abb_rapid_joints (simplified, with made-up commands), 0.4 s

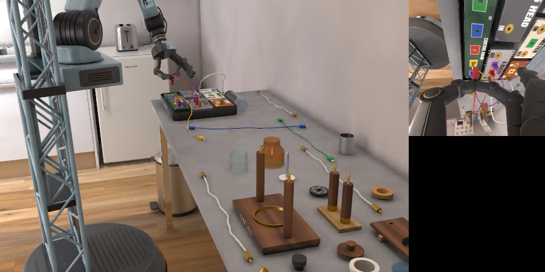R joints -48 38 -7 116 -27 46 75, 512 265 159, 8 -47 -88, 98 -14 16, 0, tips 0 -12 158, 30 94 176, 0 6 160, -30 95 176. Torso joints 570. Base. Camera -250 -1659 599, 41 85 -33, 90 -44 -3
MoveAbsJ [-48.4,38.2,-7.2,115.8,-27.4,45.7,75.3], v10, fine, tool0;
g_MoveTo 0.0;
Set_thumb [0.0,-12.1,158.2];
Set_index [30.3,94.5,176.1];
Set_middle [0.0,6.0,160.3];
Set_ring [-30.3,94.6,176.1];
Set_torso [570.2];
Set_base [0.0,0.0,0.0];

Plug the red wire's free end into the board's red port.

MoveAbsJ [-52.8,49.9,-9.2,105.9,-27.6,58.8,78.2], v150, fine, tool0;
Set_thumb [0.0,-5.0,154.0];
Set_index [30.3,94.1,175.9];
Set_middle [0.0,-5.9,153.3];
Set_base [0.1,0.0,0.0];
